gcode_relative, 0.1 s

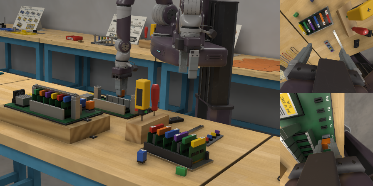R 282 -95 923, 1 0 -100, -75 -66 -1, 27. L 153 473 1136, 0 0 -100, 0 -100 0, 94. Base. Camera 624 1849 1415, -21 -95 -24, -98 21 4

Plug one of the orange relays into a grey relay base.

T1 G91 G1 X0.1 Y-0.2 Z-4.4 A0.0 B0.5 C-0.1 S0.4
